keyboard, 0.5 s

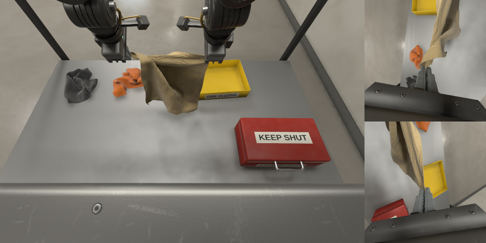R 84 362 440, -1 90 44, 0 -44 90, 2. L -177 362 442, 0 90 43, 0 43 -90, 2. Base. Head 0 61. Camera 725, 0 87 48, 100 0 0

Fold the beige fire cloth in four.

R> d1 r27 w17 i3 x2 L> a1 r27 w14 i3 x2
